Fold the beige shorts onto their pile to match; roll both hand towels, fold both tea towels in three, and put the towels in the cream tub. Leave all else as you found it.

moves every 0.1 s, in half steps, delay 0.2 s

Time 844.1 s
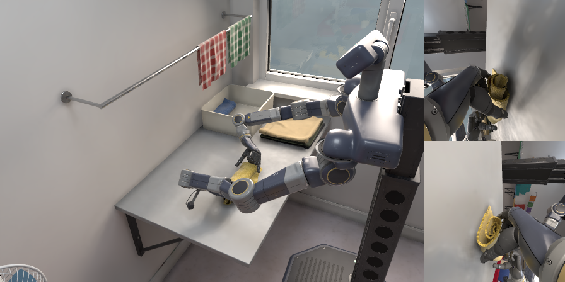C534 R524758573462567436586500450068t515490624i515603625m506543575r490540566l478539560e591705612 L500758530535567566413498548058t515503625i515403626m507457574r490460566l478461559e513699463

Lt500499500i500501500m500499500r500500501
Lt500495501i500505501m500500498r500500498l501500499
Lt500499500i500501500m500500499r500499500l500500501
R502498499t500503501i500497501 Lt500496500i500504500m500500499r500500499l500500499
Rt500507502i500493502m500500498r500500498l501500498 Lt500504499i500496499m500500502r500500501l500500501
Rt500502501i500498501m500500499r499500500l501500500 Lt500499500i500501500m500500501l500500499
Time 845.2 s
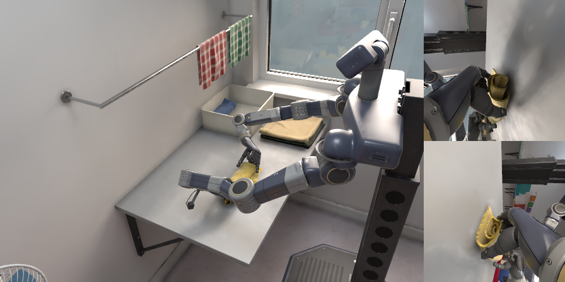C534 R523758573462567436586500450058t515496625i515596627m506543573r490540565l479539559e591705612 L500758530535567566413498548053t515499625i515407626m506456574r490460566l479461559e513699463

R502498499t500506501i500495501m500500497r500501498l500500498 Lt500503499i500497499m500500502r500500501l500500501
Rt500498500i500501500m500500501r500500501l501500500 Lt500497500i500503500m500499500
Rt500501500i500498500m500500501r500499500 Lt500492500i500508500m500500498r500499498l500500498
Rt500505500i500494500m500500498r500500498l500500499 Lt500501500i500499500m500500501r500500501l500500501
Rt500509501i500491501r500500497l500500497 Li500497500r500500501l500500501
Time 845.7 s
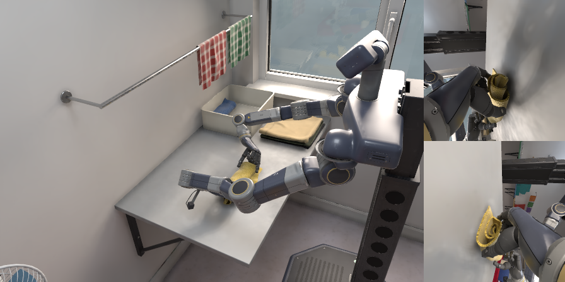C534 R523758573462567436586500450055t515499626i515594627m506543572r490541564l479539558e591705612 L500758530535567566413498548049t515497624i515409626m506456574r490460566l479461559e513699463

Rt500496499i500505499m500500502r500500501l500500501 Lm500500502
Rt500496499i500504499m500500503
Rt500501500i500499500m500500501r500501500l500500501
Rt500508501i500491501m500500497r500500497l501500497
Rt500506501i500493501r500500497l501500497
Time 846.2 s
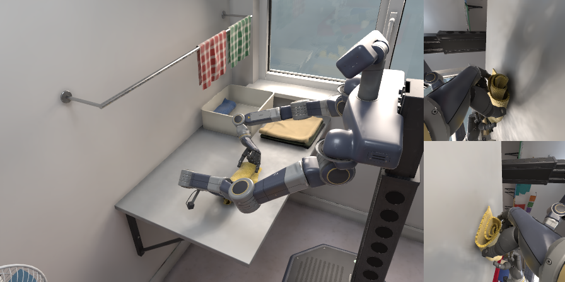C534 R523758573462567436586500450054t515499625i515594626m506543573r490540565l479539559e591705612 L500758530535567566413498548050t515497625i515409626m506456575r490460566l478461560e513699463

Rt500505500i500495500m500500497r500500497 Lt500499500i500499500
Rm500500497r500500497l501500498 Lt500494500i500504500m500500498r500500499l501500499
Rt500503500i500498500m500500497l500500498 Lt500498500i500501500m500500499r499500500l501500500
Rt500503500i501497500m500500497r500500497l500500498 Lt500498500i500501500r499500500
Rt500501499i500499499m500500497l500500498 Lt500493500i500506500m500500499r500500499l500500499
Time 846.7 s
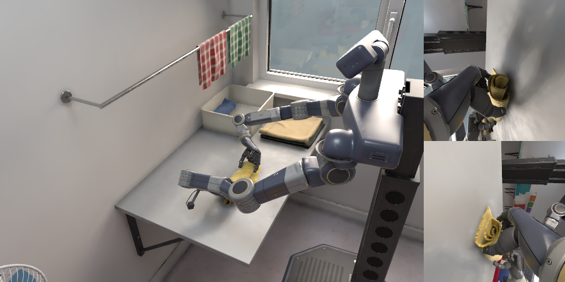C534 R523758573462567436586500450042t515508626i515585627m506543569r490540561l479539556e591705612 L500758530535567566413498548048t515496625i515410626m506456574r490460566l479461560e513699463

Rt500499499i500500499m500500497r500501497l500501498 Lt500488500i500511500m500500497r500500497l500500497
Rt500503499i500497499m500500497 Li501510500
R502498499t500504499m500501498l500501499 Lt501490499i501509499m500500497r500500497l501500497
Rt500503499m500501500 Lt500492499i500508499m500500497r500500497
Rt500498500i500503500m500500504r500499502l500500502 Li500505499m500500497l501499498
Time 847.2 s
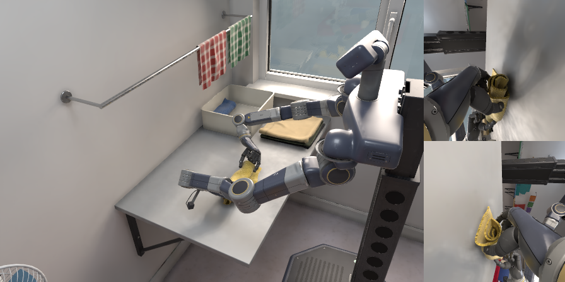C534 R523758573462567436586500450038t515510625i515582626m506544564r490541557l479540552e591705612 L500758530535567566413498548030t515484625i516421626m506456571r490460563l479461557e513699463

Rt500493500i500507500m500498508r500499506l500499503 L503496501i500503500m500500497r500500497l500499498
R502498499t500493500i500508500m500499508l500499507 Lr500499498
Rm500500506 L503498498m500500501r500499500
Rm500501504r500500502 Lr500499502l500500502
Rt500503500m500501502r500500503 Lt500501500i500499500m500500502
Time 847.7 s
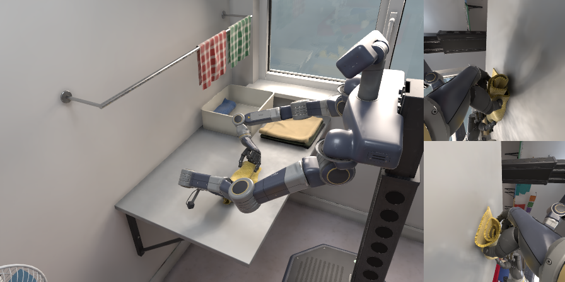C534 R523757573462567436586500450044t515506625i515588626m506543572r491540562l478539557e591705612 L500757531535567566413498548021t515477624i516427625m506456567r490460559l479460554e513699463

Rt500508500i500495500m500500499r500500502l501500500 L502498499t500504501i499496500m500500503r500500502l501501502
Rt500512500i500490500m500500497r500501498l501500497 Lt500508501i499493500m500500505r500500502l501502503
Rt500511500i500489500r500500497 Lt500508500i500494500m500500505r500500502
R503498498t500509499i500492499m500500497 Lt500506500i500496500r500500502l500500502
Rt500507499i500494499m500500497r499500497l500500498 Lr500500502l500500501
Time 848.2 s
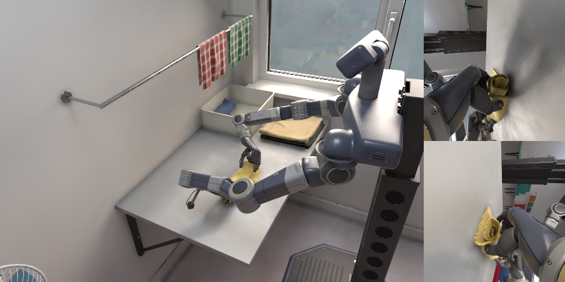C534 R523757573462567436586500450034t515514625i515582626m506543572r491540563l479539558e591705612 L500757530535567566413498548028t515483625i515422625m506456572r490459563l479461557e513699463

R502498499i500496499m500500497l500500498 Lr500500502l500500501
Rm500500497 Ll500500501
Rt501500500i500499500 Lt500496500i500503500
R502496499t501495501i500503501m500500502r500500502l501500502 L502496499t500491499i500507499m500500499r500500499l500499499
R502494499t501493501i500505501m500500506l500500503 Lt501487499i501511499m500500497r500500497l501500497
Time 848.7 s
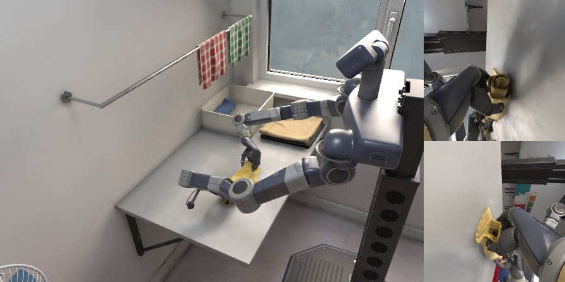C534 R523757573462567436586500450022t515522624i515575625m506544568r490540560l479540555e591705612 L500757530535567566413498548034t515487624i515420625m506456574r490459565l479461559e513699463

R502492499t500492500i500505500m500500506r500501504l500500503 L503494498t501488498i501511499l501499497
R502490499t500498500i500500499m500500504r500501504l500500503 L503492498t501490499i501509499m500500497r500500497
R502488499i500498500 L502490499t500492499i500508499m500500497r500500497l501499498
R502488499t500503500i500499500r500500502 L502490499t500493499i500507499m500500497l500500498
R502490499t500507500i500495500m500500499r500499500 L502490499m500500497r500500497l500500498
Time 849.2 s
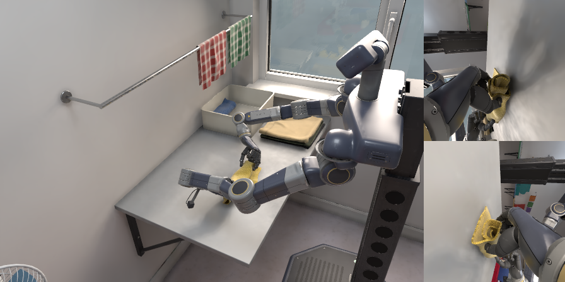C534 R523756573462567436586500449032t515515624i515579625m506543574r490541565l478539559e592704612 L500756530535567566412498548013t516472623i516433624m506456570r490459562l479460556e513699462

R502490499t500511499i500491499m500500497r500500497l500500497 L503490498t500494499i501505499m500500497l500500498
R503490498t501512498i501489498l501500497 L503492498t500496500i501503500m500500497r500499497l500499498
R503492498t500511498i501490498m500500497r500500497 L502494499t500494499i501505499m500500497l500499498
R502494499t500508499i501492499m500500497r500500497l501501498 Lt500493499i500506499
Rt500506499m500500497l501501498 L502496499t500495499i500505499m500499498r499499498l500499499
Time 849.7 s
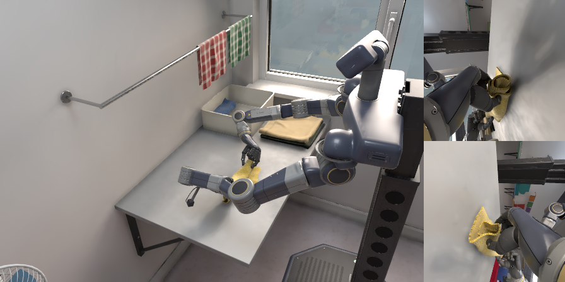C534 R523753573462567436586500449014t516527623i516569624m506543571r490541563l479539557e592704613 L500754530535567566412498548006t516468623i516438624m506456565r490459558l479460553e512698461

Rt500505499i500495499m500500497r500500497l500500498 Lt500497500i500502500l500499499
Ri500496500m500500497r500501497l500500498 Lt499498500i500501500m500499500r500499500
Rm500500497l500500498 Lt499497499i500503500m500500502r500500502l501501501
Rt500505499i500495499m500500497r500501498l500501498 Lt500492498i501508498
Rt500506499i500494499m500501498r500501498l500501498 Lt500491497i501509497m500500501r499500500
Rt500507499 Lt500490497i501509497m500500499l500499499
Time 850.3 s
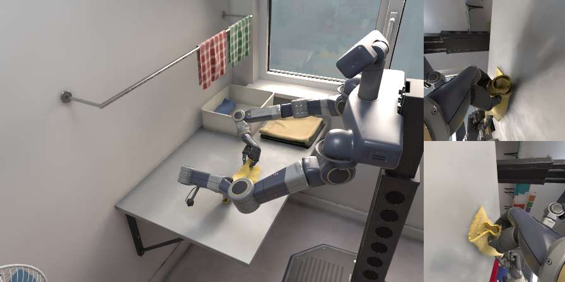C534 R523753573462567436586500450005t516533622i516563624m506543566r490541558l479540553e592703613 L500753530535567566413498548006t516468624i516438625m506455564r490458557l478459551e512698461

Ri501494499m500501499r500501499l500501499 Li501508498r500499498
Rt500507498i501493498m500501499r499501499
Rt500508498 Lm500499499
Ri501493498
hold
Li501508498
Rt501507498i501494498
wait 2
R506484499502498508500 L505484497507502505500
R510466497502494520500 L509464495516506512500
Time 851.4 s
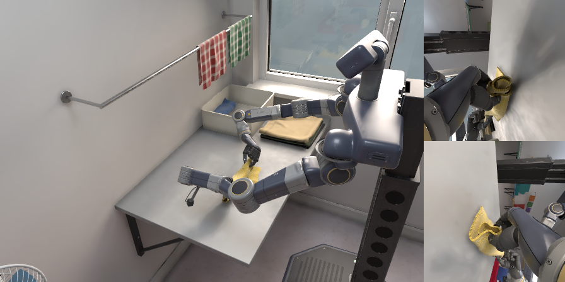C534 R523753573462567436586500450001t515536623i516559624m506545563r490543556l478542551e592703613 L500753530535567566413498548004t516466624i516440625m507455563r490457556l478458551e512698461

R511456496503492526500 L511452491521510516500
R510454494504492528500 L509452492521510516500t500490497
R509458495503492526500 L508458493522510515500
R508464498502492527500 L506462494522510515500
R508470498502490527500 L506468494520510514500i501508497
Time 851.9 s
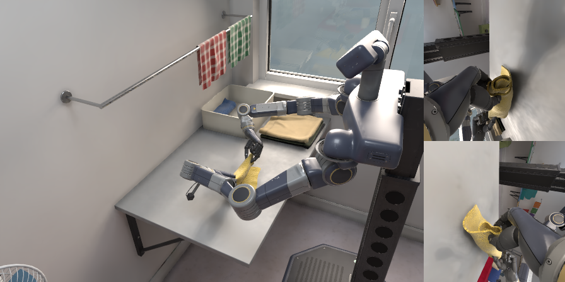C534 R525744572454561435587517454001t516536623i516559624m506545563r490543556l478542551e599702617 L502744530532561572417482552004t516466624i516440625m507455563r490457556l478458551e512696451

R508476498504490528500 L507476496520510514500
R508484498508488530500 L507484496523512519500
R507488496509484532500 L506488494526516524500
R505490497510482533500 L504490495525520527500
R504492500511482535500 L503492498523520528500
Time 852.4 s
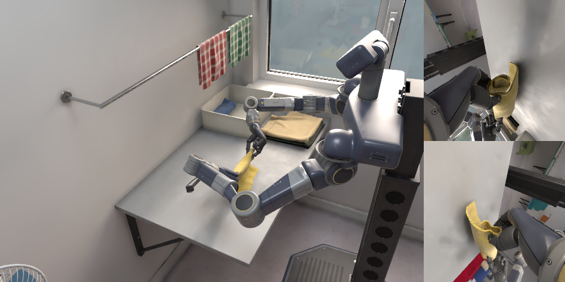C534 R526736572446550433583542464001t516536623i516559624m506545563r490543556l478542551e606702620 L503736529531550581427458554004t517466624i516440624m507455563r490457556l478458551e514696443

R504494500514482536500 L503492498523518528500
R506494499514482536500 L504492495525518527500
R506492499513482534500 L504494495525518527500e516518479
R503494498513480534500 L502494496525518527500
R503496498513480534500 L503494498523520528500
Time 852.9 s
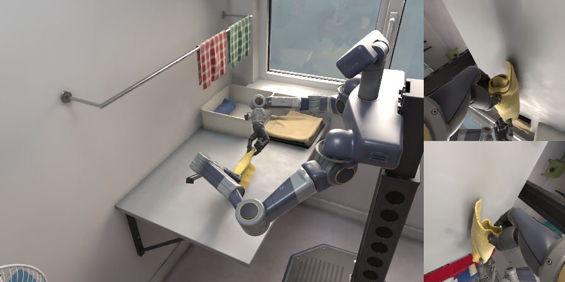C534 R527734571443539428569571484000t517537623i516559624m506545563r490543556l478542551e613704621 L504734528535539585452429552003t517466624i516440624m507455563r490457556l478458551e517697436

R504496500513482534500 L502494499524520530500
R503494501514482536500 L502496499526518529500
R503494501514482536500 L502496496525518527500
R503498501513482534500e523522489 L502496496523518528500
R502498499513482534500 L502498499525518527500
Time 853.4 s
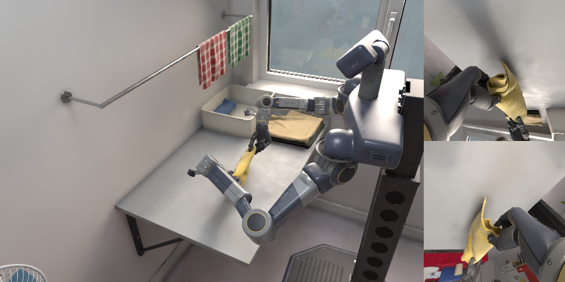C534 R528732571445529422542591505000t517537623i516559624m506545563r490543556l478542551e620707621 L504732528541529586483409539003t518465623i516440624m507455563r490457556l478458551e521702430

R502498499513482534500 L500500500525518527500
R503500501513482534500 L499500498523518528500
R501500502515482533500 L502498499523520531500
R500498500519482533500 L500498500522520534500
R500500500521482532500 L500500500519518533500
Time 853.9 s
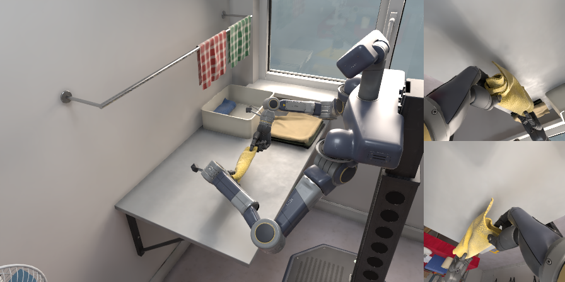C534 R528732571451522415508598521000t517537623i516559624m506545563r490543556l478542551e627712617 L504732528549522584514402517003t518465623i516440624m507455563r490457556l478458551e527708425

R500500500520482530500 L502502499517518534500
R500502500520482530500 L502502499518518536500
R502504499520482530500 L500502500518518536500
R503504501521482532500 L500504500517518534500
R501504502521484532500 L500504500517518534500
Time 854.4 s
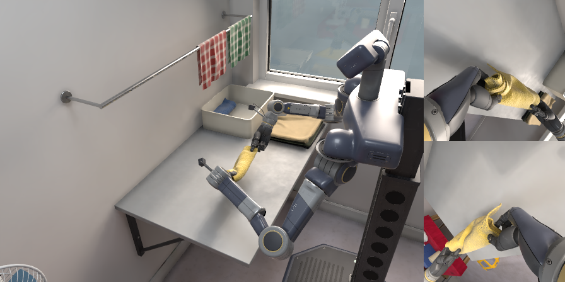C534 R528732571460524412473589537000t518537623i516559624m506545563r490543556l478542551e632715615 L504732528557524578546411494003t518465623i516440624m507455563r490457556l478458551e533713423

R500506500520484530500 L500506500518520536500
R502506499520482530500 L502508499518520536500
R502508499523482531500 L502508499519518533500
R500508500521482532500e515522475 L502508499519518533500
R500510500520482530500e513524474 L502510499518518536500
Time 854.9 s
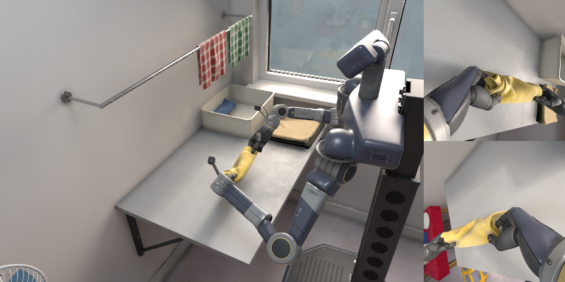C534 R528734571467530411442569544000t518537623i516559624m506545563r490543556l478542551e637720611 L504735528562532572569434469003t518465623i516440624m507455563r490457556l478458551e539718422

R502510499520484530500 L500510500518518536500
R502510499521482532500 L500510500518520536500
R503512501521482532500 L502510499518520536500
R503508501515488521500 L502508499514512524500
R502502499
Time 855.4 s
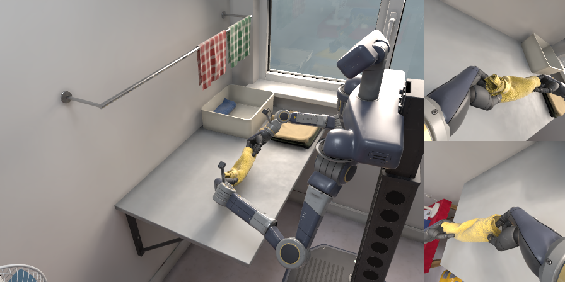C534 R528738570472539412418538543000t518537623i516559624m506545563r490543556l478542551e641725604 L504738528563540567578467447003t518465623i516440624m507455563r490457556l478458551e547725424

hold
hold
hold
hold
R502506503501498502500 L500506500498502501500
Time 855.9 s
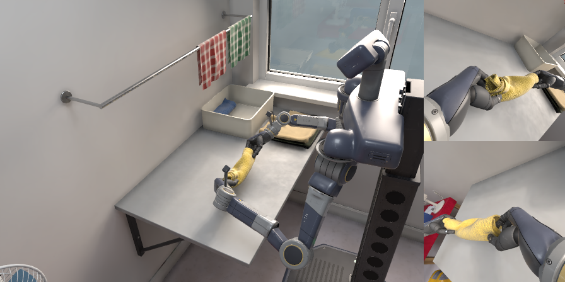C534 R528739571473542413413528541000t518537623i516559624m506545563r490543556l478542551e642727602 L504739528562543566578478441003t518465623i516440624m507455563r490457556l478458551e549727425

R501512506503498505500 L499514503
R501516506503498505500 L499516503500502500500
R501516506502498503500 L498514501
R500514507502498503500 L496514500
R498514508503498505500 L495514503
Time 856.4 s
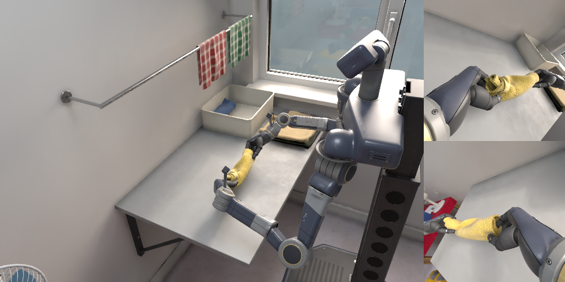C534 R528742572473543414412525540000t518537623i516559624m506545563r490543556l478542551e643728601 L504742528562543565577478441003t518465623i516440624m507455563r490457556l478458551e548727426

R498512508503496505500 L495514503500502500500
R498512508502496503500 L495514503
R497512506504498502500 L494512501
R498512508505498504500 L494512501500502500500
R498512508504498502500 L493512504498502501500
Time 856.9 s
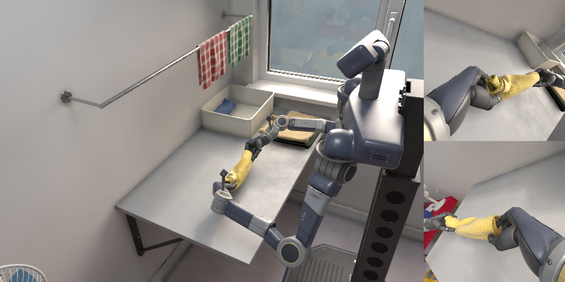C534 R527746574474543414410521538000t517538623i516559624m506545563r490543556l478542551e642729600 L502746530563543564577478440003t518465623i516440624m507455563r490457556l478458551e547728428

R495512507505498501500 L492512502
R493510508 L490512503498502501500
R494510510504500502500 L490512503498502501500
R493510511505498504500 L489510504498502501500
R493510511505498501500 L489510504498502501500
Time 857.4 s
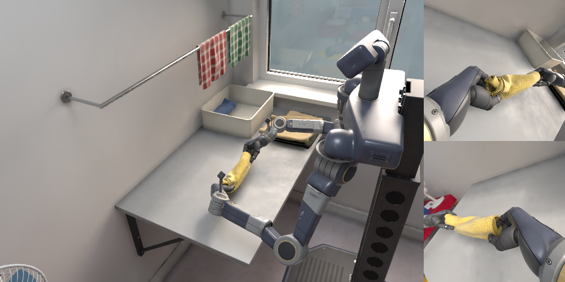C534 R525750576475546415409517536000t517538623i516559624m506545563r490543556l478542551e640729600 L500750531564544563576477439003t518465623i516440624m507455563r490457556l478458551e545727430

R493510511505498501500 L489510504
R493508511 L489508504499502503500
R495504507503500501500 L494504501
L497500499498500501500
hold
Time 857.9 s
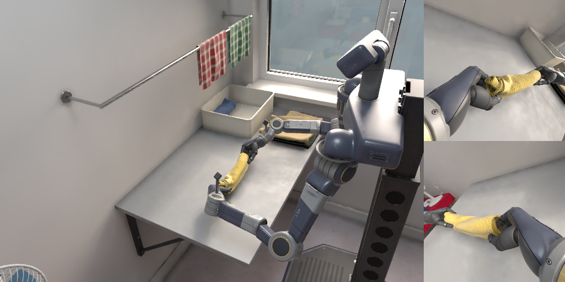C534 R522753578476549416407514535000t517538623i516559624m506545563r490543556l478542551e637729601 L497753533565545561575477437003t518465623i516440624m507455563r490457556l478458551e541726432

L501498497
hold
L501500497496500500500
L501500497494498501500
L500500496493498500500t498495499i501506499m500500502r500501502l500501501
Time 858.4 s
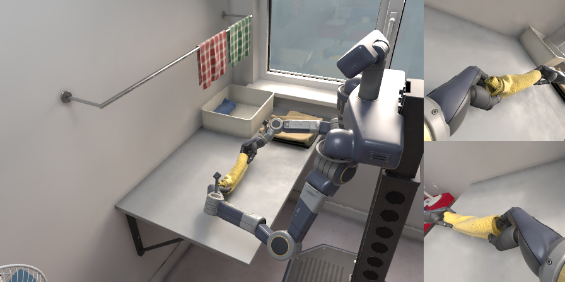C534 R522753578476550417407514535000t517538623i516559624m506545563r490543556l478542551e637729601 L497754533565546561575477438003t518465623i516440624m507455563r490457556l478458551e541726432

L501500495491498501500t498503500i500498500m500502507r500504504l501502505
L500500496494498501500t498509501i500493501m500501507r500502508
L500500496496496500500t498507500i499495500m499501509r500501507l501501506
Ri501494499 L500500496496496500500t498510500i499492500m499500507
L501498497496498500500t499505500i499495500m500500506r500500502l500501502
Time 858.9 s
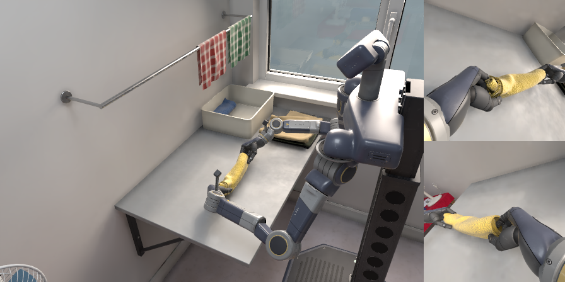C534 R522753579476550417408514535000t517538622i516559624m506545563r490543556l478542551e637729601 L496754532564549559576473441011t516471624i516434625m507456569r490460562l479460556e540725431

L500498496496498500500t500506500i500492500m500499504r500500501l500500502
Rt500506498i501493498 L500500496496498500500i500494500r500500501l500500501
L500500496496498500500t500505500i500492499m500500501
L500498493496496500500t500505500i500496500m500500498
L498496489493496500500t500505500i500499500
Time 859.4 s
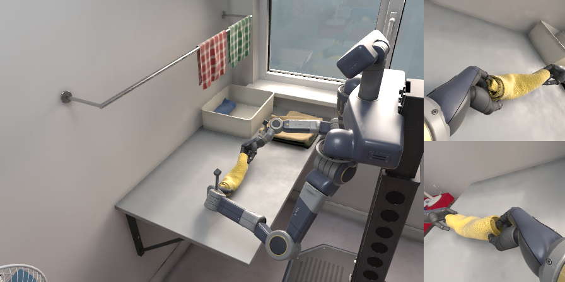C534 R522753579476550417408514536000t517538623i516558624m506545563r490543556l478542551e637729601 L496754531562552559578470444025t515480624i515423625m506456577r490460566l479461560e539724430

L495496487493496500500t500504500i500499500
L493494483493494500500m500501499
L490492478492494498500t500503500i500498500
L488492475492494498500
L488490475493494500500
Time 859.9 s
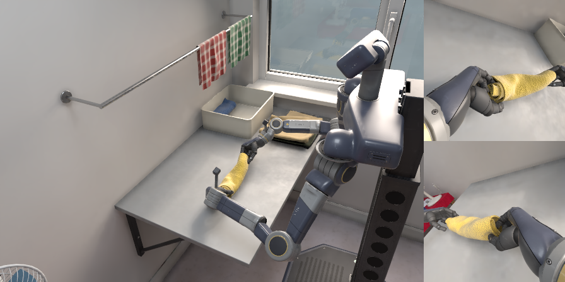C534 R522753579476550417408514536000t517538623i516558624m506545563r490543556l478542551e637729601 L494754528560555558580466450033t515486624i515419625m506456575r490460566l479461560e539722428

L487486473493494500500
L487482473492492498500e494488490
L486478471491490496500e494486490
L486478471491492496500
L492484482
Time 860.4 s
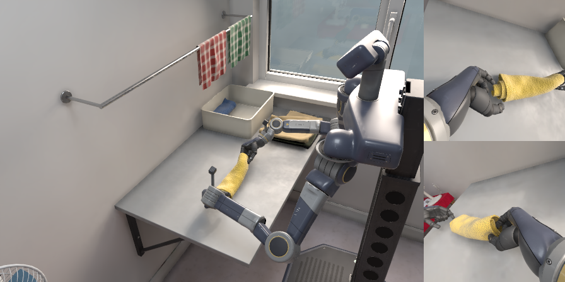C534 R522753579476550417408514536000t517538623i516558624m506545563r490543556l478542551e637729601 L490750521557559558582461459035t514488624i515419625m506457574r490460566l479461560e538718424

L499494494
hold
hold
R502500499502500499500
R502502499502502496500
R502502499503502494500
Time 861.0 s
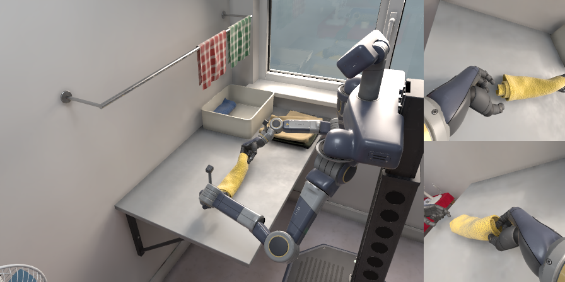C534 R522753579476550417408514536000t517538623i516558624m506545563r490543556l478542551e637729601 L488748517556560557583459462035t514488624i515419625m506457574r490460566l479461560e537716422

R502502499505502493500
R502502499504502495500t499503499i500497499m500500502r500499502l500499501
R501502502502502496500t499495501i499503501m500499507r500499503l501499502
R502500503502502496500t499489501i499509501m500500507r500498508l501498507
R504500502502502496500t499490502i499508501m500499509r500499505l501499505
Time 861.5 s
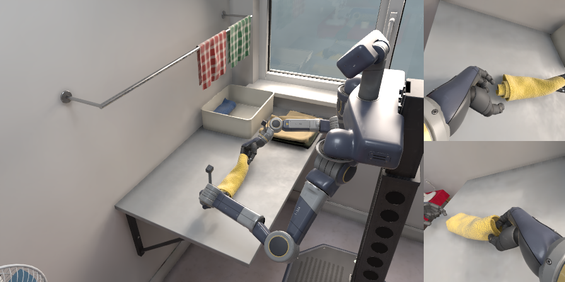C534 R522754579477554419409517538000t516538623i516558624m506545563r490542556l478542551e636727603 L488748517556560557583459462035t514488624i515419625m506457574r490460566l479461560e537716422

R506498503502502496500t499491501i499507500
R507498508502502496500r500500502l500500502
R510498513501502495500t500498500i500502500
R513498518500502496500t500499500r500500502
R514498520500502496500r500500502l500500501
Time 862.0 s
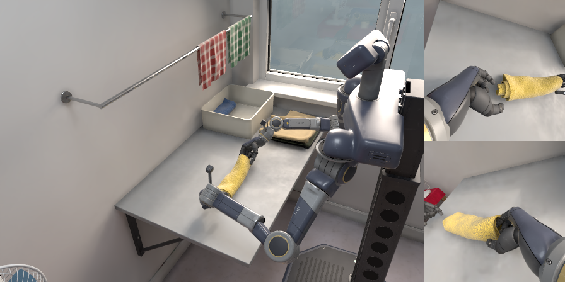C534 R523755580477557421410520540015t515525624i515568625m506543574r490541563l478540557e637725605 L488748517556560557583459462035t514488624i515419625m506457574r490460566l479461560e537716422

R514498520501504495500
R514494520501504495500l501499501
R515492521502504492500
R516488523502506492500
R516484523502506492500
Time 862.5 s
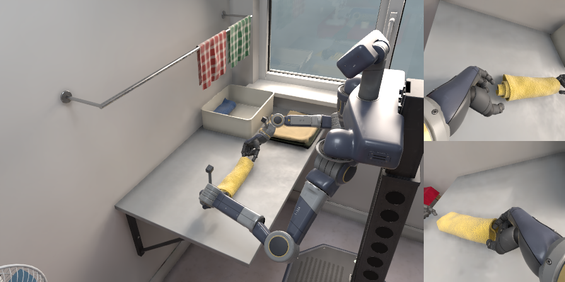C534 R526754586478558422413524543017t515525624i515569625m506543574r490540566l478539559e639723607 L488748517556560557583459462035t514488624i515419625m506457574r490460566l479461560e537716422

R517480525501506490500
R517480525502506492500
R512488516501502495500
hold
hold
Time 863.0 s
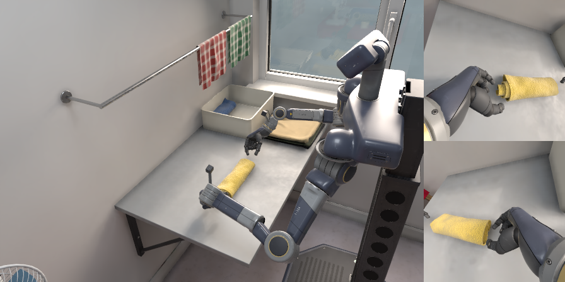C534 R530750593478562424418531548017t515525624i515569625m506543574r490540566l479539560e642718611 L488748517556560557583459462035t514488624i515419625m506457574r490460566l479461560e537716422

hold
R501498497 L502498499
R502490499e497498495 L502490499e500492500
R502474499e499482494 L502474499e500476500
R502458499e499464498 L502458499e498462501
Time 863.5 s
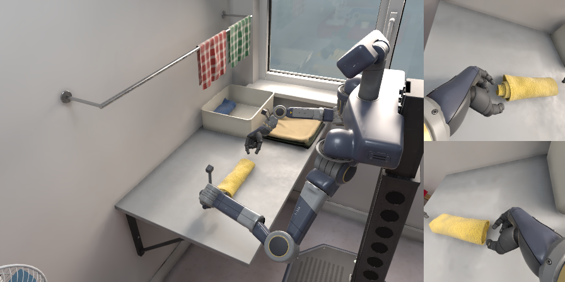C534 R531749593479562424418532548017t515525624i515569625m506543574r490540566l479539560e641717612 L488748517556560557583459462035t514488624i515419625m506457574r490460566l479461560e537716422

R502450499e499454503 L502450499e497456499
R502450499e500454504 L502450499e497456499
R502456499e499458503 L502456499e498458501
R502458499e498460501 L502458499e498460501
R502460499e500462500 L502460499e498460501
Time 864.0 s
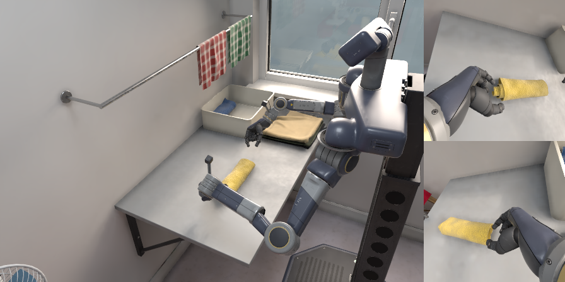C534 R531737594479562424418531548017t515525624i515569625m506543574r490540566l479539560e641708612 L488736517556560557583459462035t514488624i515419625m506457574r490460566l479461560e536706422

R502464499e499464498 L502466499e501462502
R502478499e500470496 L502478499e502470503
hold
hold
hold
